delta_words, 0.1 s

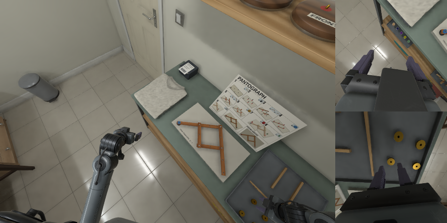R 476 782 -152, 0 100 0, -59 0 -81, 35. L -207 703 201, 9 88 46, 98 2 -22, 94. Base. Camera 860, 0 90 43, 100 0 0

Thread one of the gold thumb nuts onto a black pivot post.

R down 6 away 1 tipaway 0 L right 0 B500500500
